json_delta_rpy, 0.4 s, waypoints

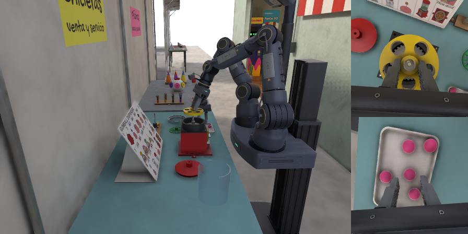R 299 -364 49, -5 20 -98, 97 25 0, 36. L 383 -76 250, 39 10 -91, 24 -97 -1, 30. Base. Camera 484 1148 641, 0 -94 -34, -100 1 -2

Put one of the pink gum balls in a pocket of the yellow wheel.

{"right": {"position": {"x": 0.3, "y": -0.1, "z": 0.6}, "rotation": {"roll": 0.2, "pitch": 0.4, "yaw": -0.5}}, "left": {"position": {"x": -0.4, "y": -0.3, "z": -42.6}, "rotation": {"roll": 0.0, "pitch": 0.0, "yaw": -0.1}, "grip": 0.00}, "base": {"forward": 0.1, "left": -0.1, "turn_left": 0.0}}
